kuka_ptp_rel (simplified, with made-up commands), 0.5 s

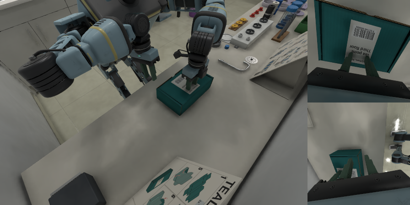R joints 143 40 -86 131 -84 93 -3, 416 -136 146, 25 -1 -97, -97 -9 -25, 35. L joints 139 7 -99 78 -76 86 69, 549 -10 90, 0 1 -100, 1 100 1, 36. Torso joints 265. Base. Camera 773 -435 595, -45 38 -81, 70 71 -5

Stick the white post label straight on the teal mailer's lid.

R: PTP_REL {A1 0.20, A2 18.84, A3 4.74, A4 2.04, A5 14.95, A6 7.36, A7 -26.21}
R: GRIP(50.0)
L: PTP_REL {A1 1.05, A2 2.17, A3 -0.74, A4 8.63, A5 0.38, A6 -2.06, A7 6.00}
